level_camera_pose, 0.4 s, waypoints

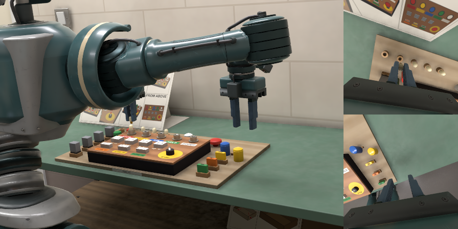R 155 368 1235, 0 100 -1, 73 -1 -68, 40. L -187 458 1728, 0 100 1, 88 0 -48, 13. Base. Camera 530, -2 26 97, 100 9 0
R539592559500600499573499432040 L453614682500600501588500452013 B500500500

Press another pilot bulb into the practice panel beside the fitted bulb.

R539592559500600499574499432040 L459604666499600500588501453010
